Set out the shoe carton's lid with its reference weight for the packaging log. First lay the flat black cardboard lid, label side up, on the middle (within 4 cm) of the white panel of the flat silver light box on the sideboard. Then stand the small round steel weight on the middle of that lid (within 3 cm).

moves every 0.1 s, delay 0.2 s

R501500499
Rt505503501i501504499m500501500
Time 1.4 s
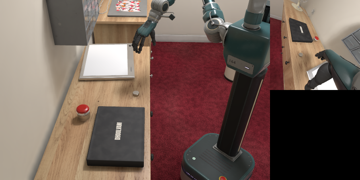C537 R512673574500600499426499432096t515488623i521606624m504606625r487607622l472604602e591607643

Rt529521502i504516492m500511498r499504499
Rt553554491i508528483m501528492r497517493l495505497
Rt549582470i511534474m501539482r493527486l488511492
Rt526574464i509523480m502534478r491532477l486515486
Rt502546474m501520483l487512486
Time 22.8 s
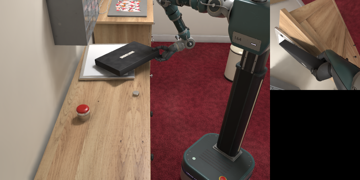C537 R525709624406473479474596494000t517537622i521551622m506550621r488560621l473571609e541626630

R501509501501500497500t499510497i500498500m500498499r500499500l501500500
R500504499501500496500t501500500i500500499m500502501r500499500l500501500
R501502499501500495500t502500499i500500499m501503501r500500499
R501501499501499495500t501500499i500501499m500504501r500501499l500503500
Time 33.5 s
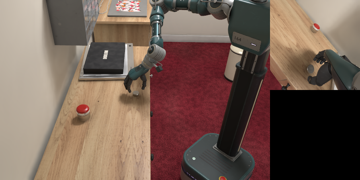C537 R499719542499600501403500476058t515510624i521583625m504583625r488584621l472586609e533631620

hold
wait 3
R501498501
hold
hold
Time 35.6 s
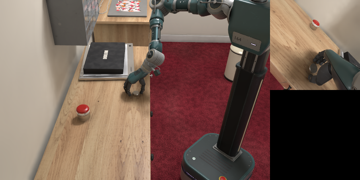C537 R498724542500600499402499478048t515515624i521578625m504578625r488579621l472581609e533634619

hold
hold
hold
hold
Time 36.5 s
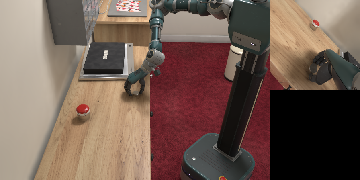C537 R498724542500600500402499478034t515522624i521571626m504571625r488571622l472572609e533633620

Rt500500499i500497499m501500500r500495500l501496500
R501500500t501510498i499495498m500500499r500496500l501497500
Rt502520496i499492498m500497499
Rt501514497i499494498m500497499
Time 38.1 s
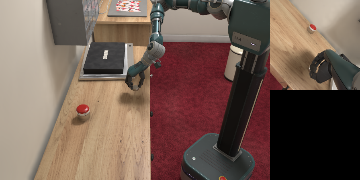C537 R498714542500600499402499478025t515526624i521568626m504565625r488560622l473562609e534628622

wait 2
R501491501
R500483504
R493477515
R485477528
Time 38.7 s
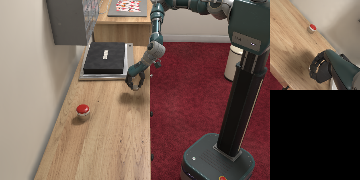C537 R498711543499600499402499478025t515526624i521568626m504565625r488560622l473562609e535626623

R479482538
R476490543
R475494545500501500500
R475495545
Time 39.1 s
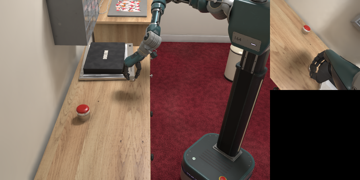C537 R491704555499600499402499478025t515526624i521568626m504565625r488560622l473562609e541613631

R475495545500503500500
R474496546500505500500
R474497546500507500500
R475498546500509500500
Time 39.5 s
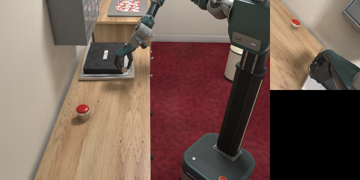C537 R480702575500600499402499481025t515526624i521568626m504565625r488560622l473562609e546604634

R475499545501512501500
R475500545501515501500
R475502543500517501500
R476502542500518501500t501520494m501493497
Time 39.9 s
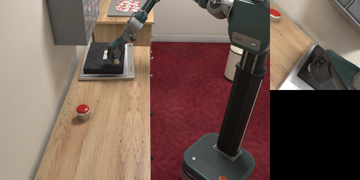C537 R468701595499600500400499496025t515526624i521568626m504565625r488560622l473562609e547602634

R476502542501518500500
R477502541501517500500
R480504535501515501500
R485505528501513501500
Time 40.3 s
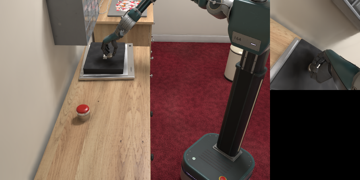C537 R457703613499600500402499522025t515526624i521567626m504565625r488560622l473562609e545605633

R491508517500508501500
R496510508500504501500
R500512502
R501511500
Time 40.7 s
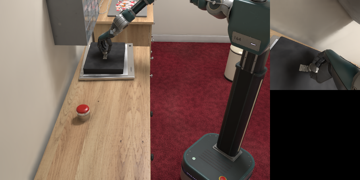C537 R451706624498600500407498537025t515526624i521567626m504565625r488560622l473562609e542610632

R502506500
hold
hold
R500500500500500500500
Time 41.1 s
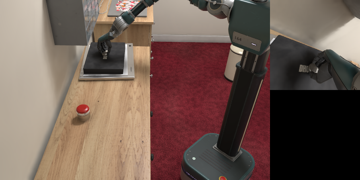C537 R451708624497600500407497538025t515526624i521567626m504565625r488560622l473562609e541612631

hold
hold
hold
hold
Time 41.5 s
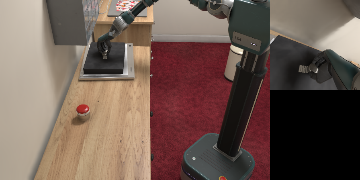C537 R450708624497600500407497538025t514526624i521567626m504565625r488560622l473562609e541612631

R502499499
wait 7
Rt502519495i499488497m500494498
Rt501508498i499494499m500497499
Rt500499500i500501500m500501500
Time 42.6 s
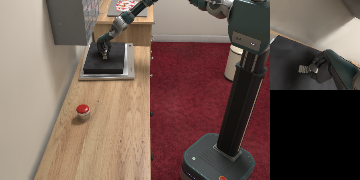C537 R450708624497600500407497538025t514526624i521567626m504565625r488560622l473562609e542611631

Rt500499500r500501500l500501500
Rt500499500i500501500m500502500r500502500l500502500
Rt500498500i500502500m500502500r500503500l500503500
Rt500496500i500504500m500504500r500505500l500505500
Rt500493500i500507499m500508500r500511500l500512500
Rt501496500r500511500l500512500
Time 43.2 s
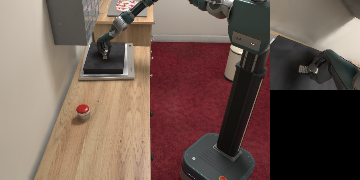C537 R450708624497600500407497538031t514523624i521570626m504568625r488562622l473565609e542611631

Ri500503500r500510500
Rr500505500
R502497500t500495500i500505500m500506500r500507500l500506500
R504494499501500499500t500489500i500510500m500511500r500511500l500511500
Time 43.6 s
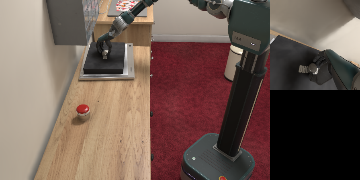C537 R450708624497600500407497538043t515518624i521576625m504575625r488575622l473577609e542611631

R507483498r500510500
R511469496l500505500
R521464493l500502500
R533468488
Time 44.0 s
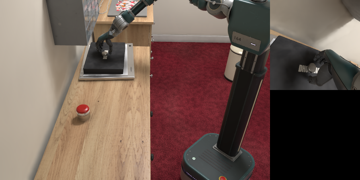C537 R452703624498600501407498538062t515508624i521585626m504585625r487586622l473588609e544606633

R539475486
R539478486
R531483488
R521489492
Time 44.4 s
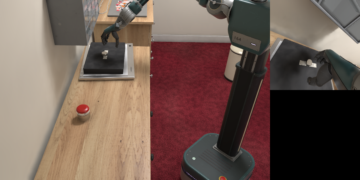C537 R465690619498600501407497538064t515507624i521586626m504586625r487587622l472589609e553592636

R511495495
hold
R502499499
hold
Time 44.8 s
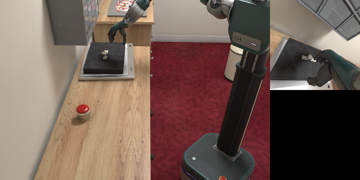C537 R472686616498600501407498538064t515507624i521586626m504586625r487587622l472589609e557588637

hold
R501500499
hold
hold
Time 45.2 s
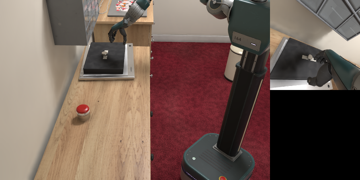C537 R472686616498600501407498537064t515507624i521586626m504586625r487587622l472589609e557588637

hold
hold
hold
hold
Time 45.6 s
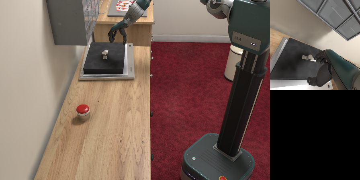C537 R472686616498600501407498537064t515507624i521586626m504586625r487587622l472589609e557588637

hold
hold
hold
hold
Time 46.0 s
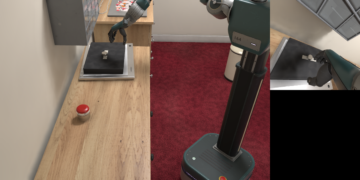C537 R472686616498600501407498537064t515507624i521586626m504586625r487587622l472589609e557588637

done
